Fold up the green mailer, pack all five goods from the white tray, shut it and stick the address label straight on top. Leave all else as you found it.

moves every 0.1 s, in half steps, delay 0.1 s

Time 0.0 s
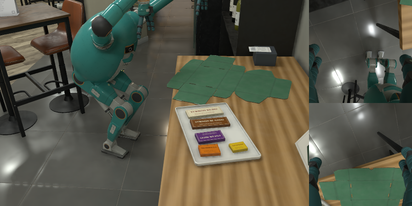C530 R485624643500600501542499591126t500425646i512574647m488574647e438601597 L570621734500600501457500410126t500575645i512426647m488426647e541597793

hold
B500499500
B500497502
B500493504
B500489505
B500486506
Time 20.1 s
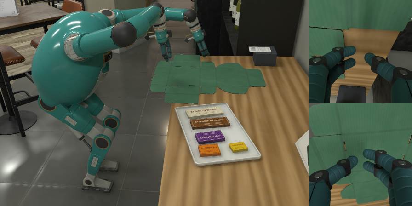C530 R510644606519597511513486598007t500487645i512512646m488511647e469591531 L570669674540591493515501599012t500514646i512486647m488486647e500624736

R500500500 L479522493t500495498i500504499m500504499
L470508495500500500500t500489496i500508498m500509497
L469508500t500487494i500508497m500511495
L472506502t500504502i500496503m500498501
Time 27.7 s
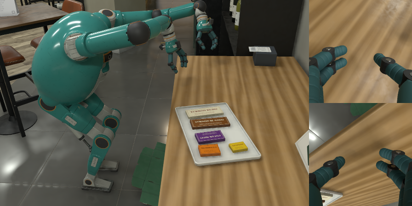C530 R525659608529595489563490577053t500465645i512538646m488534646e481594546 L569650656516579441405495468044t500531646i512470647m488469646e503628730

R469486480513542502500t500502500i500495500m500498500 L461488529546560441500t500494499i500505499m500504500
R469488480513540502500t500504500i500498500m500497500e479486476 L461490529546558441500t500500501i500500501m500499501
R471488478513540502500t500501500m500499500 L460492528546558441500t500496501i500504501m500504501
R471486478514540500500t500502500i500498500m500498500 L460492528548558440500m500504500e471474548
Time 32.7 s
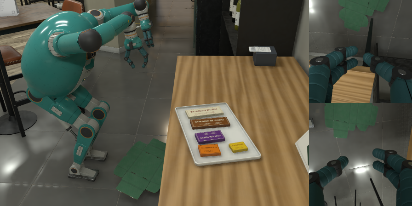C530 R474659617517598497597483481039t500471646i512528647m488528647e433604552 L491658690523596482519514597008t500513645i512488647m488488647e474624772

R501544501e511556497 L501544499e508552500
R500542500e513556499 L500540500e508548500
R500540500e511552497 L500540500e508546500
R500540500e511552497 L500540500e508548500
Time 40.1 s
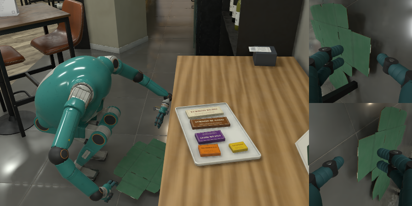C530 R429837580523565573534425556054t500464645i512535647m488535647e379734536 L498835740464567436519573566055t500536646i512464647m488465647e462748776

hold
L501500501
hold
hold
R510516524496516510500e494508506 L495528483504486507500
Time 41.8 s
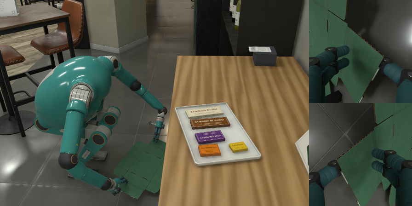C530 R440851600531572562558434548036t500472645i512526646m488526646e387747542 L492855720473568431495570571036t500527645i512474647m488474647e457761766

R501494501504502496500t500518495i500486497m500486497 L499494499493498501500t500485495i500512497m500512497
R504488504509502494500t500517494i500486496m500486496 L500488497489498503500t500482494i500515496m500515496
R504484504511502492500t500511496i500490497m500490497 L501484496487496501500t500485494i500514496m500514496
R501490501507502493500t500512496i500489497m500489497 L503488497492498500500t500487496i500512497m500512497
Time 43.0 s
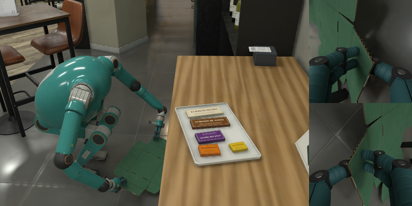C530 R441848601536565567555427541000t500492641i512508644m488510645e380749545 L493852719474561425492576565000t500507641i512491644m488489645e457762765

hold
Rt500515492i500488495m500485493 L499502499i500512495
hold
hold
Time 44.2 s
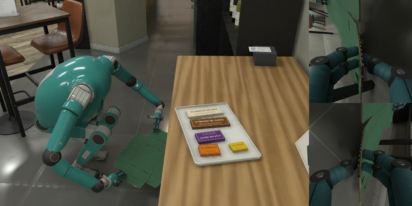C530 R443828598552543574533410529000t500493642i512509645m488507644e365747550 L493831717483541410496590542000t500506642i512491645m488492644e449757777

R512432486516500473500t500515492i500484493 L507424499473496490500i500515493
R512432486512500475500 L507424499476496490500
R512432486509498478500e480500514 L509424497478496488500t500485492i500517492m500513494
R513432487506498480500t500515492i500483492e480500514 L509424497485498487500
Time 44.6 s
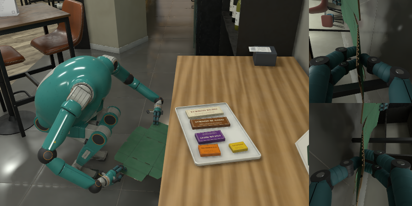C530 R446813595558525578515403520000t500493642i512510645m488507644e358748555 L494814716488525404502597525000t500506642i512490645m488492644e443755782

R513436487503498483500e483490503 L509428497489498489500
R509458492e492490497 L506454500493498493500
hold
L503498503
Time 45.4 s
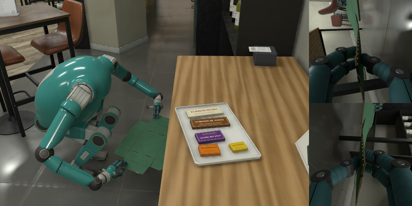C530 R448802593559518579506402518000t500493642i512509646m488507644e354747556 L495802715491519402508598518000t500506642i512490646m488493645e439751786

L500498503501500499500 B473490504
B462487505
B453484506
B446482507
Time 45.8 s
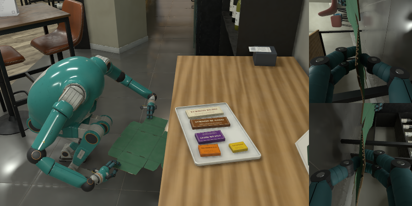C530 R436802592558518580506402518000t500493642i512509646m488507645e345747554 L481802714492519402508598518000t500506642i512490646m488493645e427751786

Li500518492m500512495 B442480508
L503500503 B439478508
B438478508
B439479508
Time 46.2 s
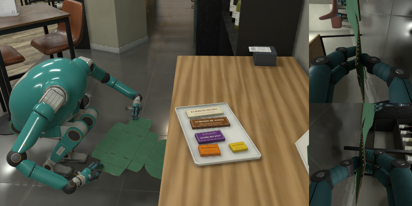C530 R411802589556518581505402518000t500493642i512509646m488507645e322747550 L453802713494519402508598518000t500506642i512490646m488493645e399751783

Ri500481490m500490496 B443480508
B448482507
B456484506
B465488505
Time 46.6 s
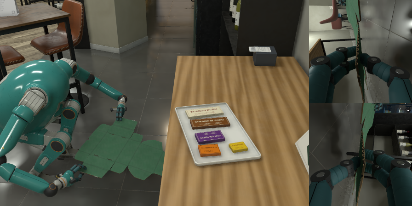C530 R387802586554518582504402519000t500493642i512509646m488507645e298747545 L427802711496519402507598519000t500506642i512490646m488493645e370751780

B474491503
B485495502
hold
hold
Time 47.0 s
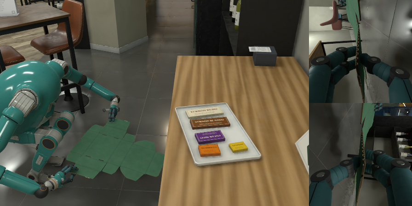C530 R378802585553518583504402519000t500493642i512509645m488507645e287747542 L417802710497519402507598519000t500506642i512490646m488493645e356751778

hold
hold
hold
R500500500500500500500 L500500500500500500500i500518491m500511495
R500496500e493506513 L500496500e492506494
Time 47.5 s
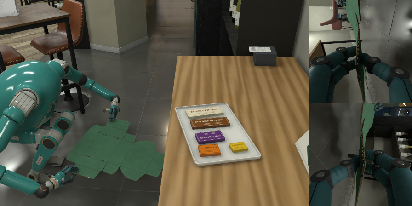C530 R378802585553518583504402519000t500493642i512509645m488507645e287747542 L417802710497519402507598519000t500506642i512490646m488493645e357751778

R499488501e487510524 L500488500e485510490
R500480500e487504527 L499480501e483504488
R500472500e488496522 L499472501e483496488
R500462500e488488522 L500462500e486488488
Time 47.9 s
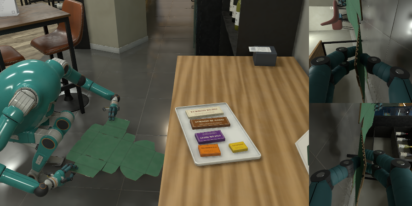C530 R378798585554518583505402519000t500493642i512509645m488507645e285748546 L417799710497519402507598519000t500506642i512490646m488493645e354752776

R500454500e488482520 L503452500e486482488
R500446500e488478517 L501444501e486476491
R501446499e490476515 L500444500e487474493
R500452500e493474513 L500452500e492472491
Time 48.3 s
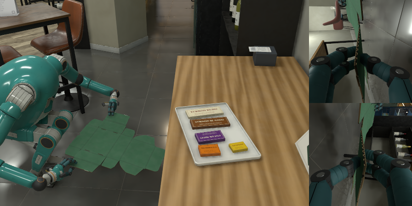C530 R378788585553518583504402519000t500493642i512509645m488507645e282745551 L417788710497519402507598519000t500506642i512490646m488493645e351748774

R500460500i500480489m500491496e497474511 L500462500499500499500e496472487
R500462500e500472511 L500462500e497470486
R501458499e500470511 L501456499e499466487
R501454501e498468510 L501454499i500519490e499464487
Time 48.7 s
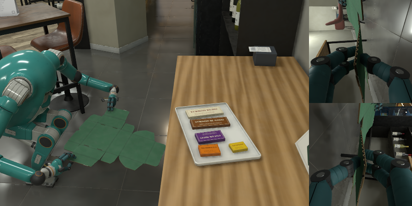C530 R378778585554518583504402519000t500493642i512509645m488507645e281739553 L417778710498519402508598518000t500506642i512490646m488493645e349742772

R501454501e498468510 L500454500e497462489
R500458500500500497500e501468510 L500456500e499462487
R500458500e501466510 L500458500e499462487
R500460500e501466510 L500458500e502460487
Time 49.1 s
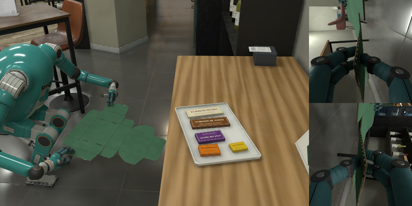C530 R379769585554517582503402518000t500493642i512509645m488507645e281732556 L417769710498519402508598518000t500506642i512491646m488493645e348734769

R500456500e503464509 L500456500e502458487
R500454500e501464507 L500456500e502458487
R500458500e501464507 L501458499e502460487
R500458500e501466507 L501458499e502460487
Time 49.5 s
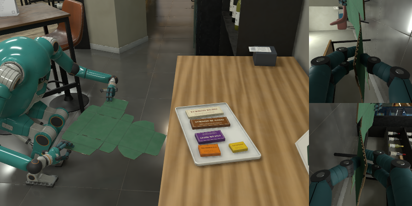C530 R379759585554517582503402519000t500493642i512509645m488507645e280724558 L417759710498519402508598518000t500506642i512491646m488493645e348725766

R500460500500498500500e503466509 L500460500e502460487
R500460500e503466509 L500460500e502460490
R501458501e501466507 L500458500e500460492
R501460501e500466506 L499460499500502500500e502462490
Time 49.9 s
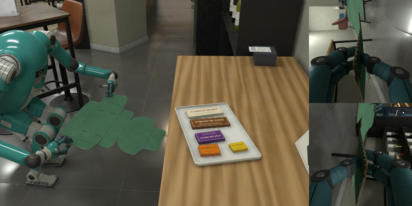C530 R379750585554517583503402518000t500493642i512509645m488507645e281716559 L418750710498519402508598519000t500506642i512491646m488493645e348716764

R500462500e500466506 L499462499e502464490
R500462500e500468506 L500462500e500464492
R500462500e500468508 L500462500e500464492
R500460500e500466508 L499462499e499464490
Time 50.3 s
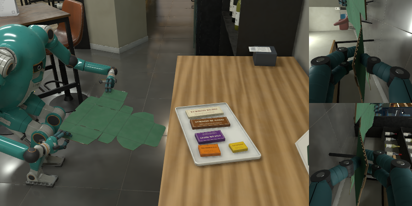C530 R379742585553517583503402518000t500493642i512509645m488507645e281709561 L417742710497519402508598519000t500506642i512491646m488493645e349708762

R500460500e500466506 L499460499e500462492
R500462500e501466507 L500460500e500462492
R499460501e500466508 L500458500e499464490
R500458500499500501500e500466508 L500460500e499464490
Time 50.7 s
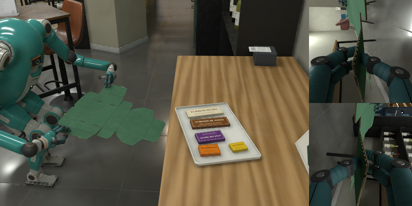C530 R379733585554517583503402518000t500493642i512509645m488507645e281702562 L417733710497519402508598519000t500506642i512491646m488493645e348700760

R500464500e503468509 L497466500e502464490
R499474501e504472510 L499474499e503466489
R499482501t500515493i500479488m500492497e504482510 L499482499e503478489
R499490501e503494506 Le502492490
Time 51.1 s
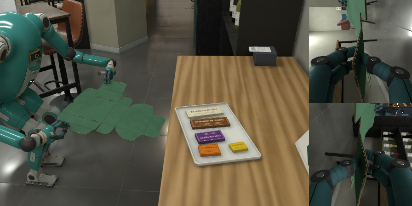C530 R378726585554518582504402519000t500493642i512509645m488507645e281695564 L417726710497519402508598519000t500506642i512491646m488493645e348693758

Re501500504
L500496500500500500500
hold
L500498500
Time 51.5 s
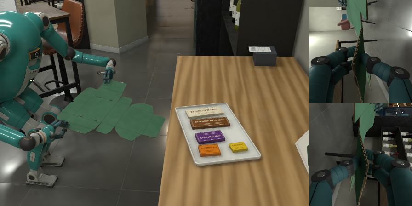C530 R378726585554518582504402519000t500494643i512509645m488507646e281694566 L417726710497519402507598519000t500506642i512491646m488493645e349692757

hold
R501482499500498497500 L497482500499500499500
R507444496499494493500 L487444501497496491500
R510412493496492487500 L480416505496494487500
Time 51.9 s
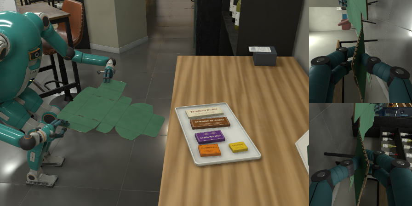C530 R379723585553518583503402519000t500494643i512509645m488507646e281694565 L416723710498519402508598518000t500506642i512491646m488493645e348692757

R509402492496492484500 L476406507496492487500
R511404492497492486500 L479404504496492487500
R514404492499492487500 L482404504496494487500
R517402492499492487500 L484404504496494487500t500486492i500519489m500510495
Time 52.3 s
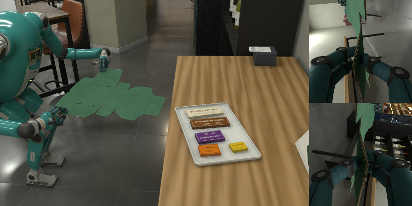C530 R381702584550515586492403522000t500494643i512509645m488507646e281691560 L411703710505517402517597517000t500506642i512491646m488493645e335692762

R519402490497494489500 L486404503497492489500
R521404490497494489500 L486404503496492490500
R526406489499492490500 L489404503496492490500
R531408489499492493500e549476453 L493404501497492491500
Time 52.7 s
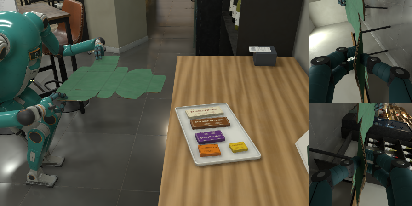C530 R385681583546513588484404523000t500494643i512509645m488507646e286688553 L408682710512514402523596516000t500506642i512491645m488493645e329690766

R536408488500492494500e555472450 L497402500497492494500
R548420487500492497500 L517416497499494499500
R570446486 L555444494499496499500
R588468487 L585466493
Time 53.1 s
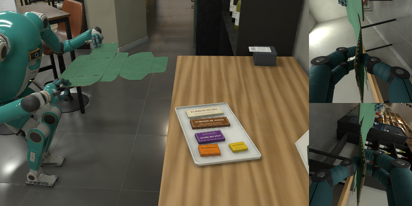C530 R393663581541512590479405522000t500494643i512509645m488507646e298682543 L410663709517513402525595517000t500506642i512491645m488493645e330687770

R595476486 L596476490
R578482489 L578482491500500500500
R541492494 L541490496
L513498502
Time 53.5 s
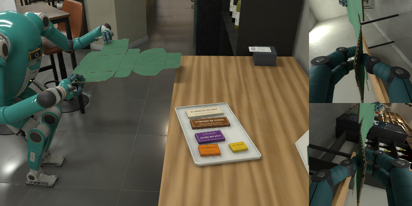C530 R411658578541512591480405522000t500494643i512509645m488507646e317679539 L427659707517512402525595516000t500506642i512491645m488493645e348683769

R500500497
hold
B503500500
B509500500
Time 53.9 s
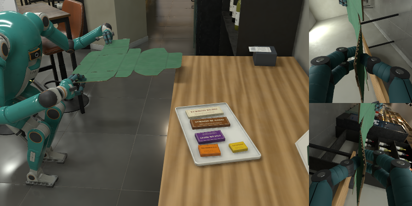C530 R411658578541512590480405522000t500493643i512509645m488507646e319678539 L427658707518512402525595517000t500506642i512491645m488493645e349683769

B518500500
B528499500
B537498500
B546498500
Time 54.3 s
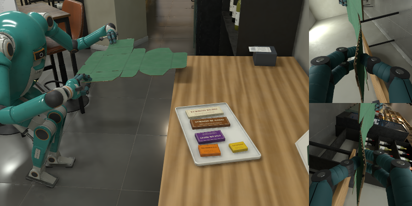C530 R420658577541512590479405522000t500493643i512509645m488507646e325678538 L436658706518512402526595517000t500506642i512491645m488493645e356683768

B553498499
B559498499
B563498500
B567498500
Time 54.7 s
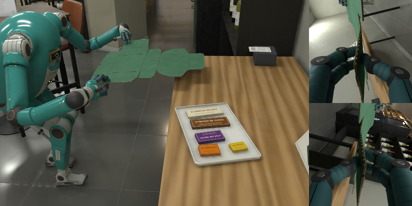C530 R443658573542512590480405522000t500493643i512509645m488507646e347678534 L459658702518512402525595517000t500506642i512491645m488493645e378683764

B569497500
B568497500
B566497500
B564498499
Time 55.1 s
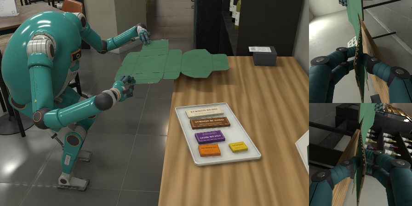C530 R473658568541512590480405522000t500493643i512509645m488507646e376678530 L489659697518512402525595517000t500506642i512491645m488493645e407683759

B560498499
B554498500
B547498500
B538499500
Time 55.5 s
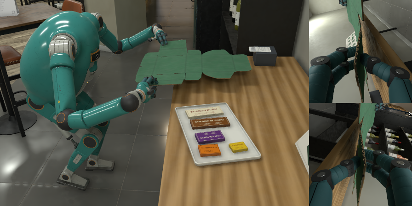C530 R497658564542512590480405522000t500493643i512509645m488507646e402678525 L514659693518512402525595517000t500506642i512491645m488493645e433683755

B529499500
R497500500 B520499500
B510499500
hold
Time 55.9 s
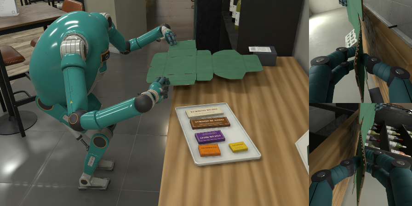C530 R509658562542512590480405522000t500493643i512509645m488507646e415678523 L525659691518512402525595517000t500506642i512491645m488493645e446683753

hold
hold
hold
hold
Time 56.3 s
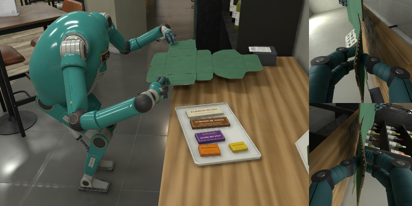C530 R508658562542512590480405522000t500493643i512509645m488507646e416678523 L525658691518512402526595517000t500506642i512491645m488493645e447683753

hold
R500504500 L500504500
R503524497 L501524499500500503500
R503546494500500506500 L506546497501500507500
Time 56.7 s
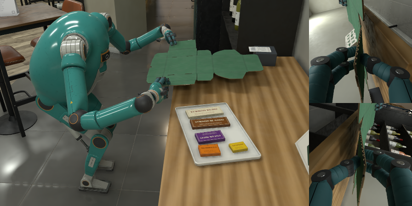C530 R509659562542512590480405522000t500493643i512509645m488507646e416679523 L525659691518512402525595517000t500506642i512491645m488493645e447683753

R506556494501500513500 L507556499503500511500
R507554496501500521500 L507554502503500520500
R507546496502500534500 L507546504505500534500
R506536497502500540500 L507534507508500540500
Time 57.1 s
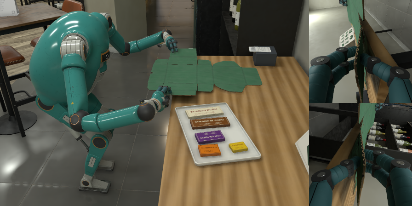C530 R510671561540516590492402521000t500493643i512509645m488507646e416680525 L526671691516516403513598518000t500506642i512491645m488492645e446685751

R504520499501500527500 L506518506505500526500
L501506504501500510500
R500500497 L500502503
hold
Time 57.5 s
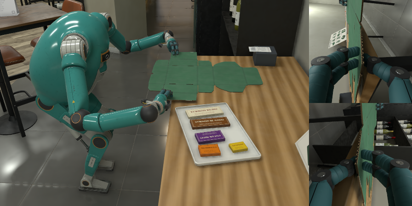C530 R511674561537521590507402519000t500493644i512507644m488508646e418678523 L527674691514520403498598520000t500506643i512492644m488491645e448683753

hold
hold
R500502497501500501500t500509496i500490495m500495498 L501500501t500492497i500509496m500506498
Rt500501500i500499500m500499500 L501502501t500499500i500501500m500501500
R500502500t500499500i500502500m500501500 Lt500501500i500498500m500498500
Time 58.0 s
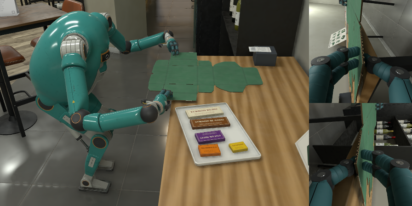C530 R511675561537520591508402519000t500492644i512507645m488508646e418678523 L527675692514520403497598520000t500507643i512492645m488491645e448683753

R499502496t500498500i500503500m500503500 L499502504t500502499i500497500m500497500
R489502474t500497500i500504500m500504500 L495502527t500503499i500496499m500496499
R480500450t500491500i500508501m500510500 L493502554t500509500i500492500m500491500
R475500440t500485500i500513501m500514500 L492500566t500514502i500487502m500488501
